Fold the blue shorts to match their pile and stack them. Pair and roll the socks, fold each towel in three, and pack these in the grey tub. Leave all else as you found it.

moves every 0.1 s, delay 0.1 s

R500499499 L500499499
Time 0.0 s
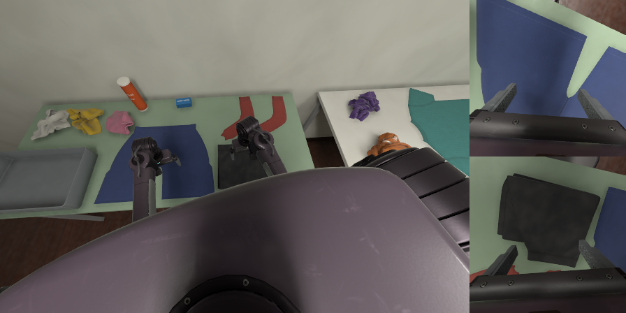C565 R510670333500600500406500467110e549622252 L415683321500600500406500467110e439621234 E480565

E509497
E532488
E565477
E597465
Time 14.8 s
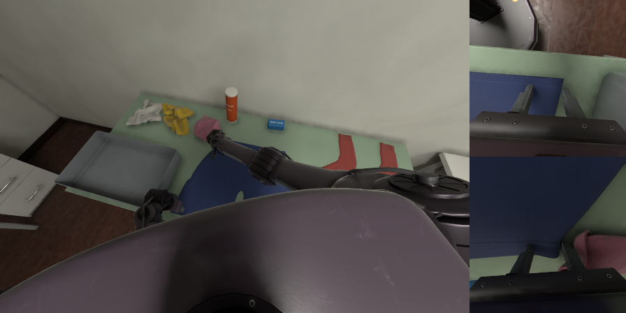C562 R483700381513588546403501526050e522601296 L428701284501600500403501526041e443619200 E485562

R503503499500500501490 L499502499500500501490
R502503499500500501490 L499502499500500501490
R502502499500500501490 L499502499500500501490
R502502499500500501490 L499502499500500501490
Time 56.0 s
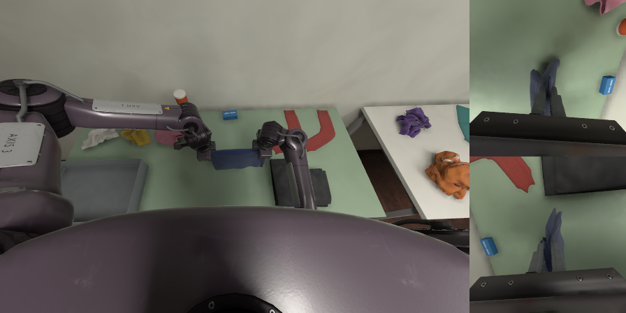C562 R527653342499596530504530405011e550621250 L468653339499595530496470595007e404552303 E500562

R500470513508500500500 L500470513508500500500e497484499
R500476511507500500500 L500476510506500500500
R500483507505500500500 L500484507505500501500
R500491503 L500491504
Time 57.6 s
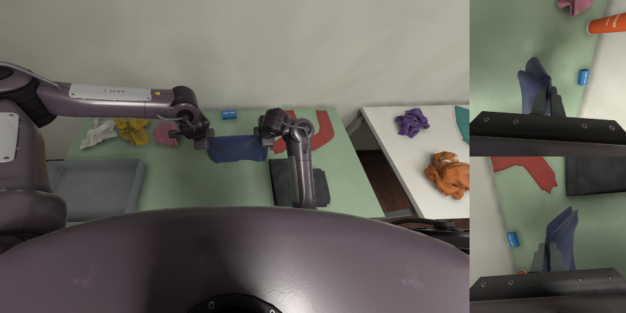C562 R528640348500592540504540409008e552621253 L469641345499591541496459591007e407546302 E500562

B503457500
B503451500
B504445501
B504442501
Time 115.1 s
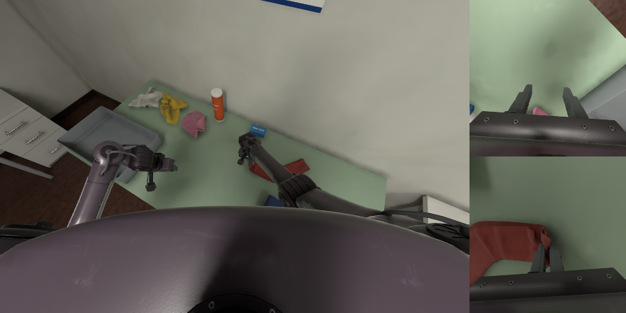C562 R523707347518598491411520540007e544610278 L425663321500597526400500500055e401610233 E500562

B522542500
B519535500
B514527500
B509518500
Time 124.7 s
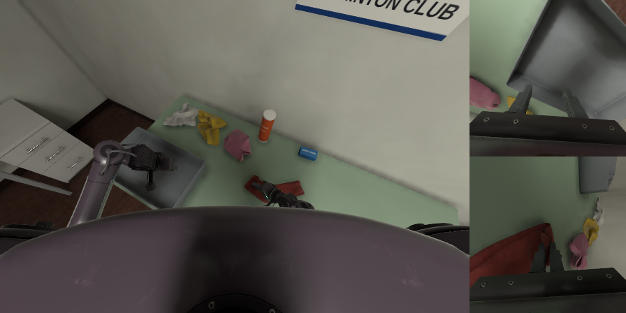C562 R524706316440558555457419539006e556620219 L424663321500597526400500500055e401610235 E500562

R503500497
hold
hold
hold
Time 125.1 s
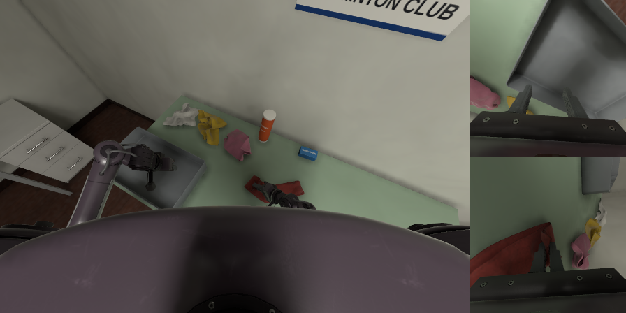C562 R525706315440559554456419540006e556620219 L424663321500597526400500500055e401610235 E500562

hold
R503496497498501498522
R506493494497501496500
R510490491496500495500
R512489490494500494500
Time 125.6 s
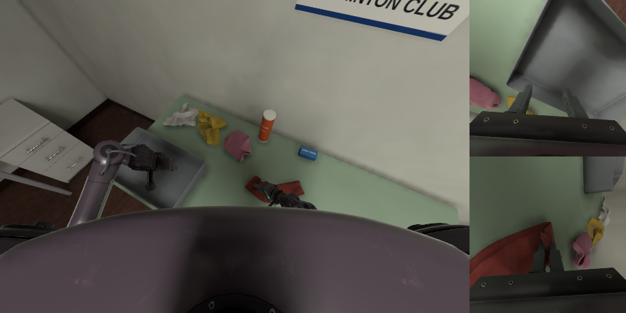C562 R527703313443564552452424543012e556619214 L424663321500597526400500500055e401610235 E500562

R510488491492500492500
R507487493491500490500
R505487496490500488500
R503488497489500487500
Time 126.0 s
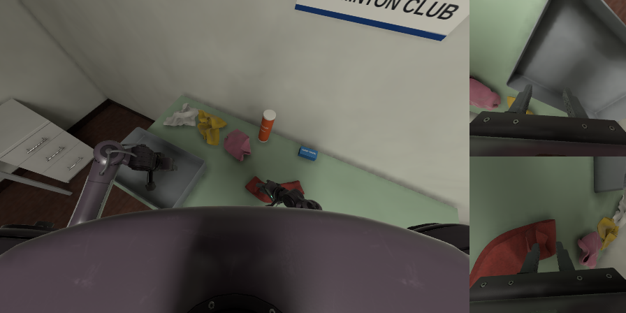C562 R530698310454579542442438553028e555617210 L424663321500597526400500500055e401610235 E500562

R502491498489500488500
R501494499489500489500
R500495501489500488500
R498495502489500488500
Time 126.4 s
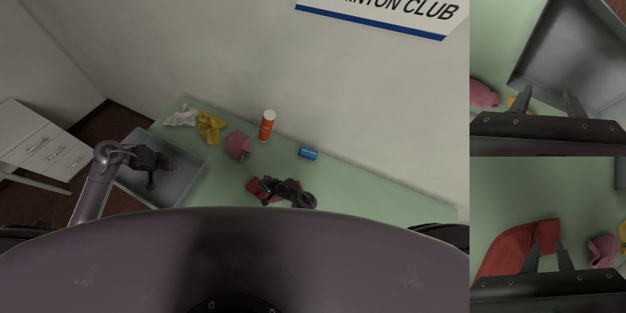C562 R530695310470591527432460562028e555618212 L424663321500597526400500500055e401610235 E500562

R496496503490500489500
R494497505490500489500
R493498506489500488500
R491498507489500488500
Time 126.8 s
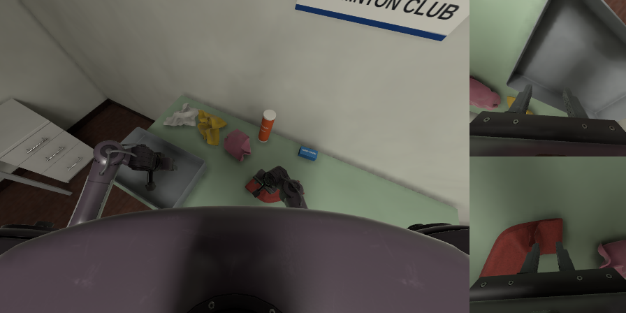C562 R528694313487598512427482567028e558621222 L424663321500597526400500500055e401610235 E500562

R490498509489500488500
R489498510490500489500
R491498508492500491500
R493499505495500494500
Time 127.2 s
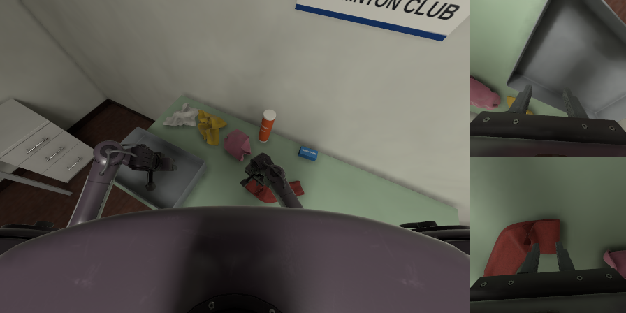C562 R523693316503600497427505568028e558623237 L424663321500597526400500500055e401610234 E500562

R497499502497500497500
R500499500
hold
hold
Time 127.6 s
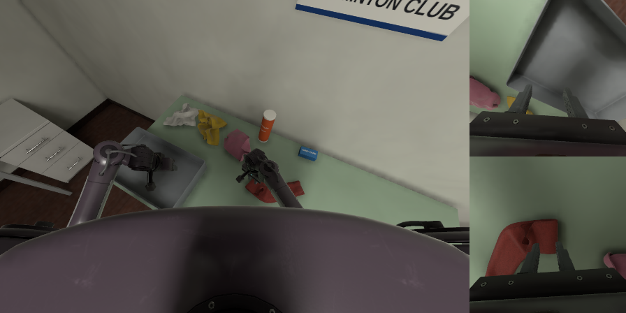C562 R522693317506600494427509567028e557623240 L424663321500597526400500500055e401610234 E500562

R499504502499500498512
R498508504497501496500
R497512506495501494500
R497515506494501493500
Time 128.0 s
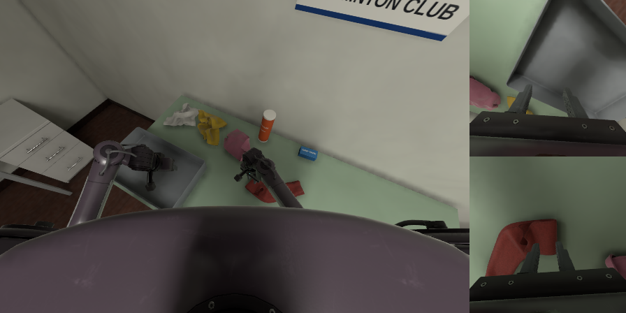C562 R521697319512599489428516568037e555622247 L424663321500597526400500500055e401610234 E500562

R499516504494502494500
R500517501495501495500
R502518498496500496500
R503517497497500497500
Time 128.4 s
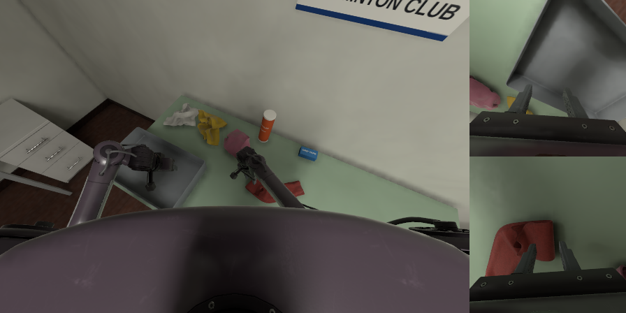C562 R521704320520596481431528567040e552620257 L424663321500597526400500500055e401610234 E500562

R503514497
R503509497500500499500
R502505498
R501501499500500500500
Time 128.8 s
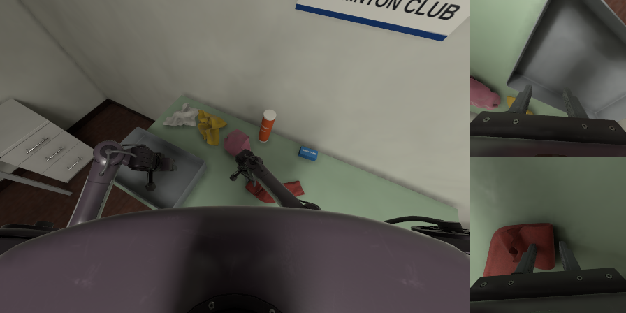C562 R522709320522595479432530566040e551620259 L424663321500597526400500500055e401610234 E500562

hold
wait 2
R501500498
R502501498
hold
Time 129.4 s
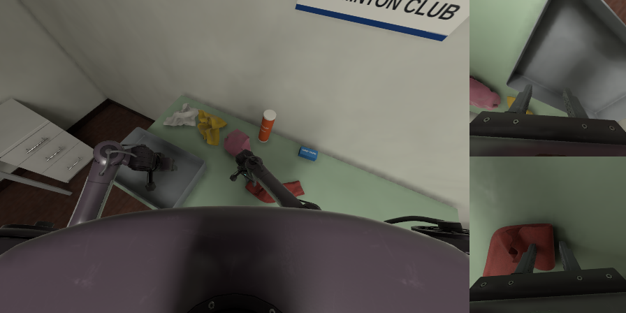C562 R522709319522595479432530566040e551620259 L424663321500597526400500500055e401610234 E500562

hold
R501501499
hold
hold
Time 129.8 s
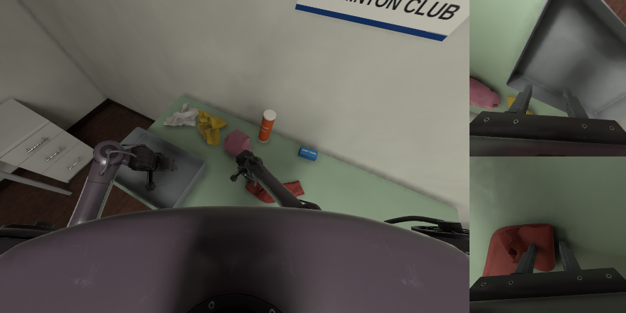C562 R522710319522595479432530566040e551620259 L424663321500597526400500500055e401610234 E500562

hold
R501499499500500500460
hold
hold
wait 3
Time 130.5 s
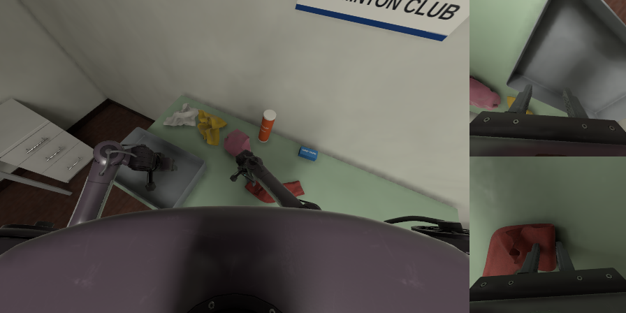C562 R522710319522595479432531566014e551620259 L424663321500597526400500500055e401610234 E500562

R501500499
R501501499
R501501499
R501501499
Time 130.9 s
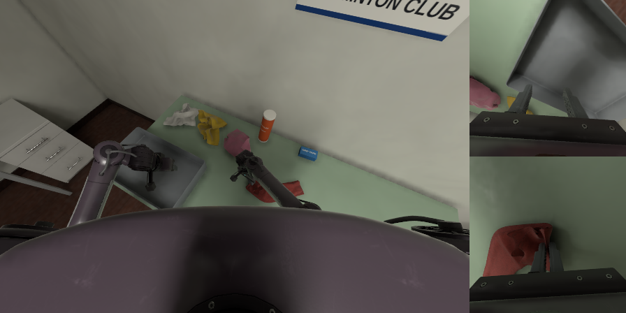C562 R522710319522595479432531566006e551619259 L424663321500597526400500500055e401610234 E500562

hold
hold
R501501499
hold
hold
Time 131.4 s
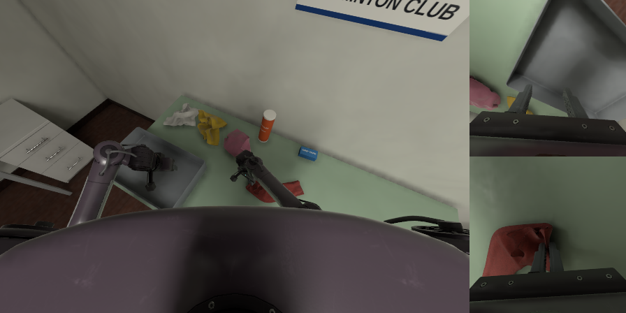C562 R522711319522595479432531566006e550619260 L424663321500597526400500500055e401610234 E500562

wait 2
R501501498
hold
R501501499
hold
R501502499
hold
R501501498
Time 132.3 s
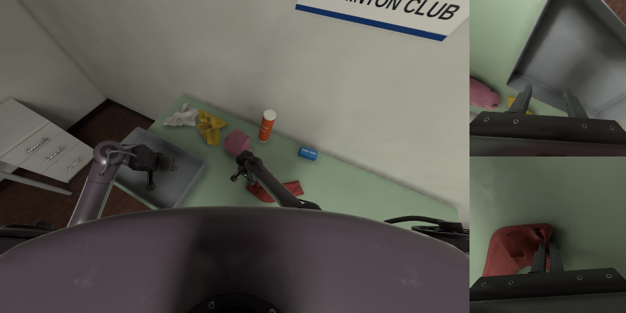C562 R522711319522595479432531566006e550619260 L424663321500597526400500500055e401610234 E500562

hold
hold
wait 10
R501497498503500504500
R502492498506500507500
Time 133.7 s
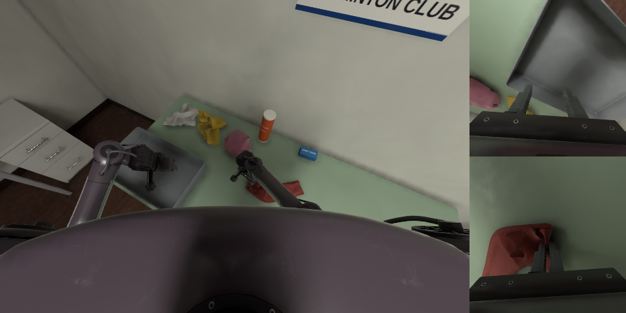C562 R522711319522595480431530566006e551620258 L424663321500597526400500500055e401610234 E500562

R503488497508500509500
R503485497510500511500
R503487497511501512500
R504490497511500512500
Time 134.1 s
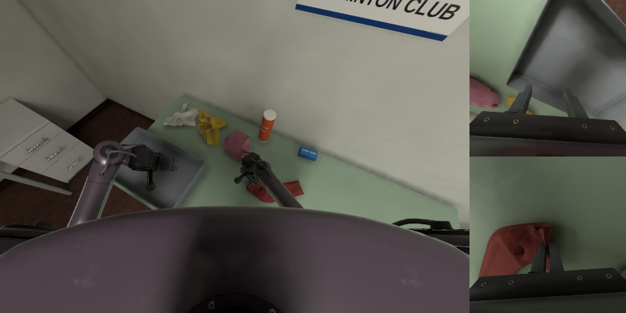C562 R522705318507599493429510569006e557622243 L424663321500597526400500500055e401610234 E500562

R504492497511500512500
R504494496512500512500
R505495495512500512500
R506496494511499512500
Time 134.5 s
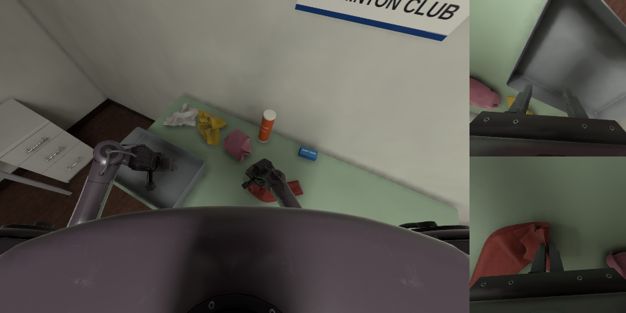C562 R524702317489599510429485569006e559622228 L424663321500597526400500500055e401610234 E500562

R506497494511499512500
R507497494512499512500e500495476
R507498493512499512500
R508498493511499512500
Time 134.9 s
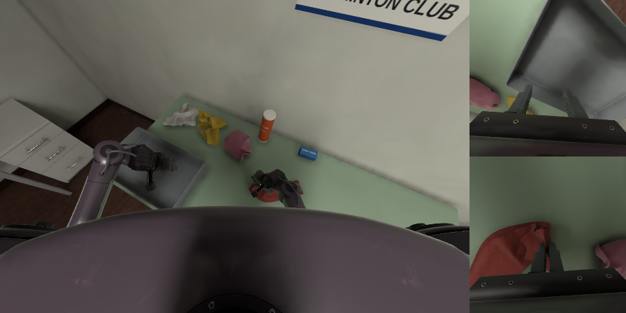C562 R527701315472592526433461563006e558620217 L424663321500597526400500500055e401610235 E500562

R507499492511498512500
R507501492511498512500
R509504492511499513500
R509505491511499513500
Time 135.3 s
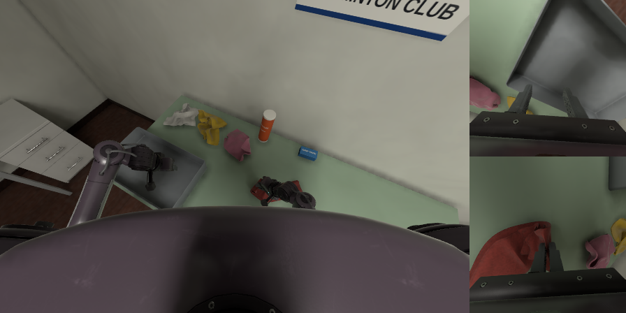C562 R530701312455580540440440553006e560618212 L424663321500597526400500500055e401610235 E500562

R509506490511498513500
R510507491511499512500
R509507493509499510500
R506505494506499507500
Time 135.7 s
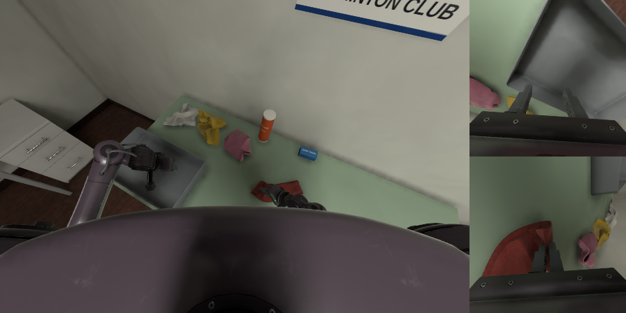C562 R533704308441563550452422541005e564618213 L424663321500597526400500500055e401610235 E500562

hold
hold
hold
hold
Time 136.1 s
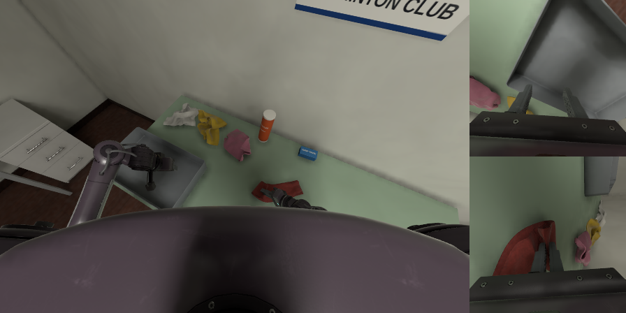C562 R534705307438559552455419538005e565618214 L424663321500597526400500500055e401610235 E500562

hold
hold
hold
R500500499
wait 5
R503496497499500499523
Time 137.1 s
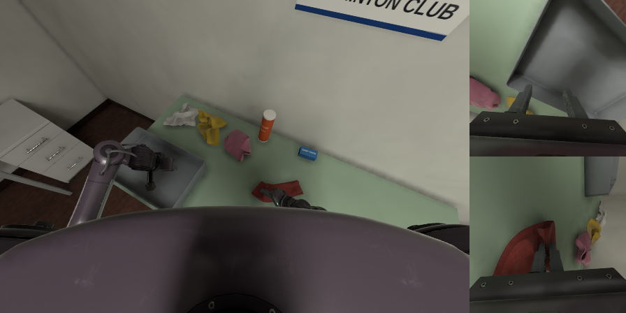C562 R534705307438559552455419538005e565618214 L424663321500597526400500500055e401610235 E500562

R507492494498500497500
R510490491496500494500
R512489490493500491500
R510488491491500489500
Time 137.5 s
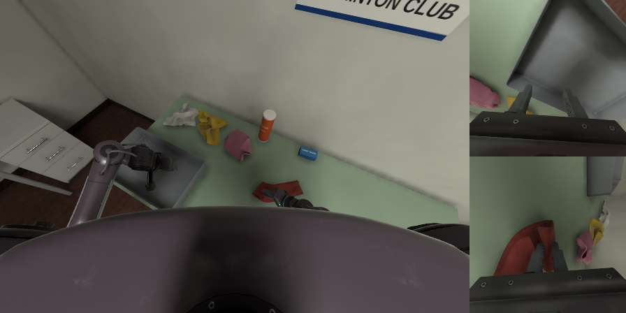C562 R537702304442566549450425542028e565615208 L424663321500597526400500500055e400610235 E500562

R507487493490500488500
R504487495489500488500
R503489498489500487500
R502492499489500487500
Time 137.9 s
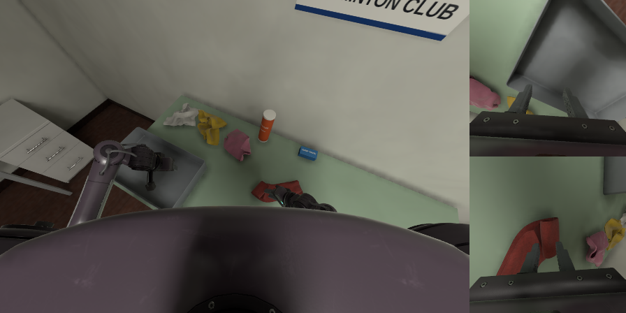C562 R540696302456582537438443553028e565614205 L424663322500597526400500500055e401610235 E500562

R500495500490500487500
R499497500490499487500
R498497501490498487500
R496497503490498487500
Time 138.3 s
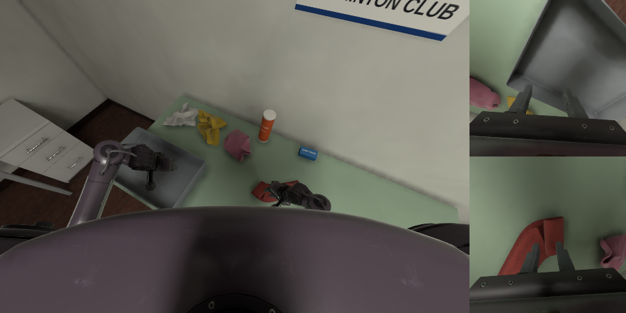C562 R540694302474594523428465560028e565616209 L424663321500597526400500500055e401610235 E500562

R494498505490498487500
R493498506490497487500
R492498506490497487500
R490498507490497487500
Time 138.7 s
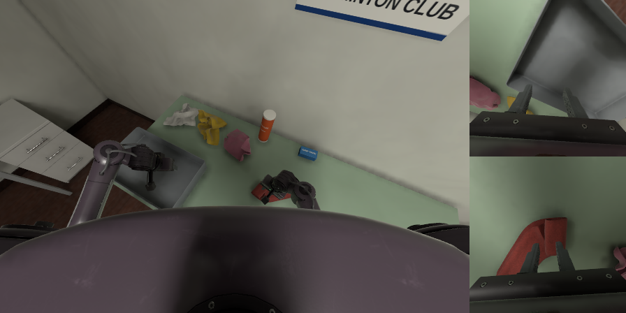C562 R537693305492599507421489560028e566620220 L424663321500597526400500500055e401610235 E500562

R489498508490497488500
R491499507492497490500
R493499505495497493500
hold
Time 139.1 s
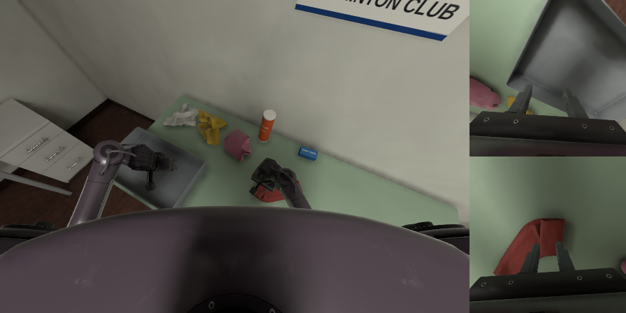C562 R533693308509599494418511557028e564622233 L424663321500597526400500500055e401610234 E500562

R500499500
R502500499500500500500
R501500499
R500501500500501500514
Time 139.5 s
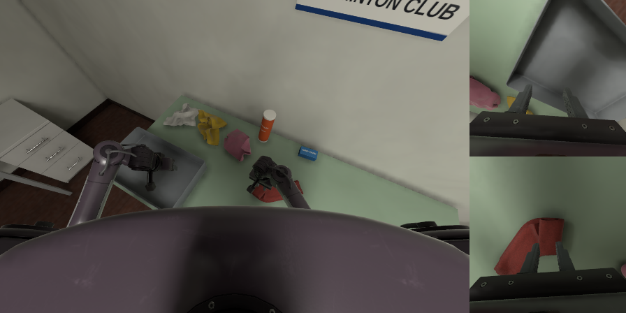C562 R532693309511599493418513556028e563622234 L424663321500597526400500500055e401610235 E500562

R498503502498503498500
R495506504496505496500
R494511506495506494500
R494515506495507493500
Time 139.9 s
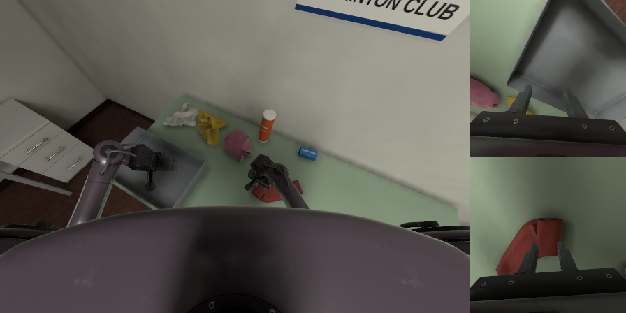C562 R531695310515598488422519559042e561622241 L424663321500597526400500500055e401610235 E500562

R497516504495505493500
R498516502496503495500
R501518499497501496500
R503518497497501497500
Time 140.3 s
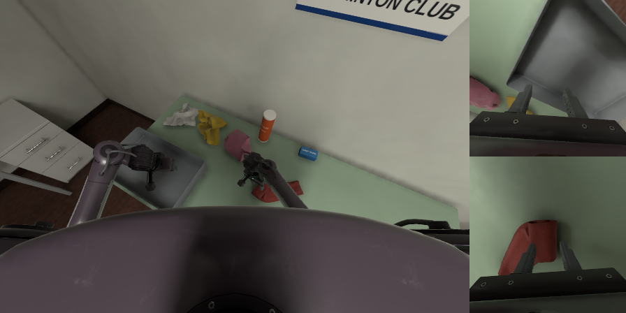C562 R529703312523595480428531563042e558622250 L424663321500597526400500500055e401610234 E500562

R504514497498500498500
R503510498
R502505497
hold
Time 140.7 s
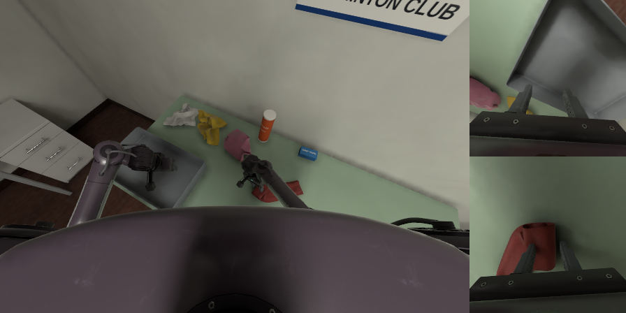C562 R530709311526594477429535562043e558621252 L424663321500597526400500500055e401610234 E500562

R501500499
hold
hold
R501500499
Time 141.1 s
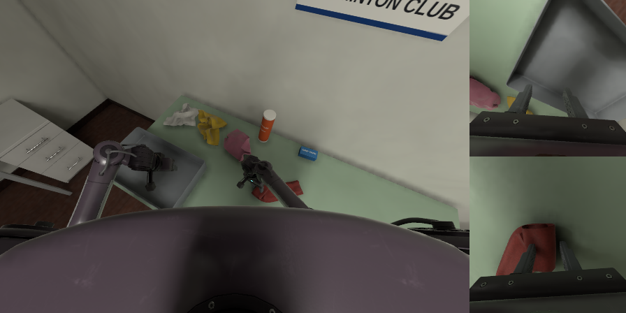C562 R530709311526594477429534562043e558621252 L424663321500597526400500500055e401610234 E500562

R501501499
hold
R501501499
hold
hold
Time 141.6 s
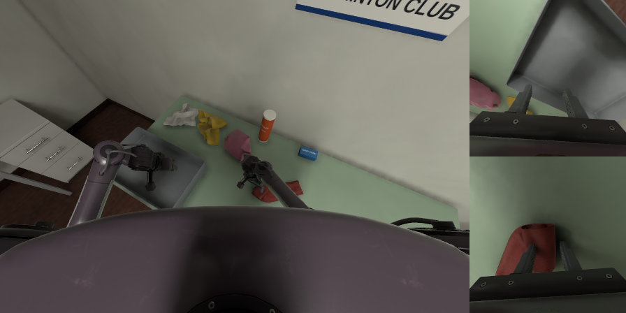C562 R530710311526594477429534562043e558621253 L424663321500597526400500500055e401610234 E500562

R501500499
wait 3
R501500499500500500460
R501500499500500500460
R501500499500500500460
hold
R501500499500500500490
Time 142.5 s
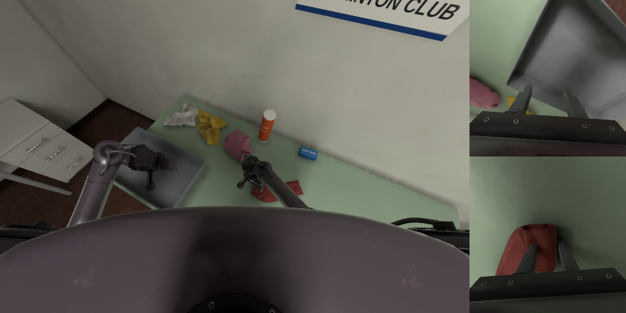C562 R530710311526594477429535562023e558621253 L424663321500597526400500500055e401610234 E500562

R501500499500500500492
R500502499501500501495
R500502499501500501495
R501502499500500500492
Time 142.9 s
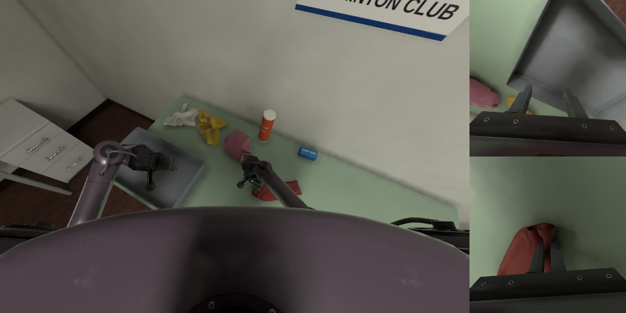C562 R530710311526594477429534562013e558621253 L424663321500597526400500500055e401610235 E500562

R501502499500500500495
R501502499500500501495
R501502499501500501495
hold
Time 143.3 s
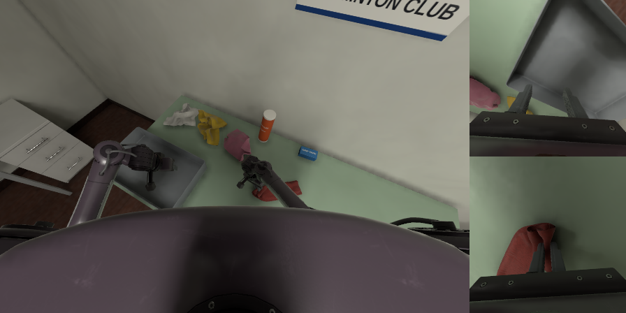C562 R531710311526594477429535562011e558621253 L424663321500597526400500500055e401610235 E500562

hold
hold
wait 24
R501498499503500503500
R501495498506499507500
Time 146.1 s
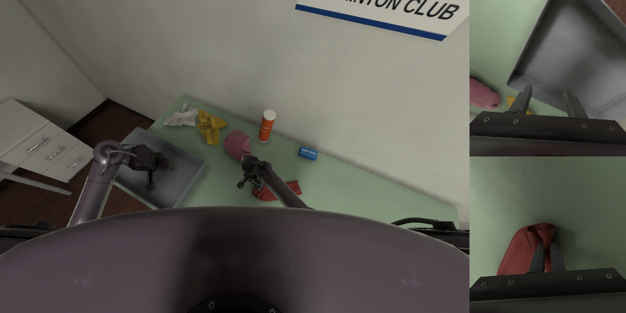C562 R530709311526594478429534562010e559621252 L424663321500597526400500500055e401610235 E500562

R502492497508497510500
R502489497510496512500
R503489497511496513500
R503490498510496513500
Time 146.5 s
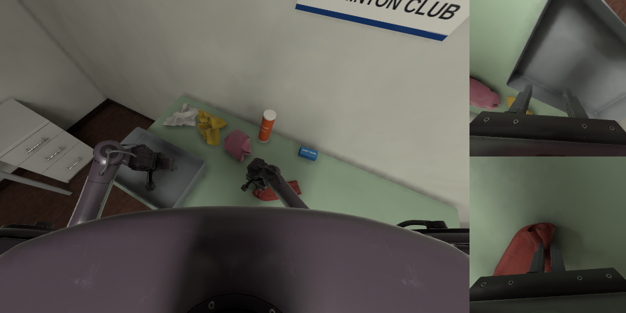C562 R531705310511599491423514562009e565622238 L424663321500597526400500500055e401610234 E500562

R503492498509495513500
R504494498508494513500
R506495498508493513500
R507495498507492513500
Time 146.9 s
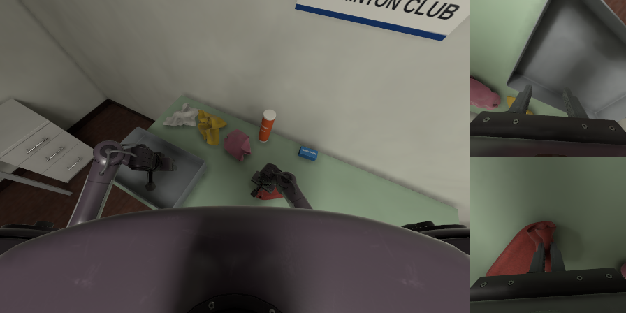C562 R532702310492600504418491556009e567621227 L424663321500597526400500500055e401610235 E500562

R508495497507490513500
R508496497507490513500e503498493
R509497497506489513500
R511497498506489513500
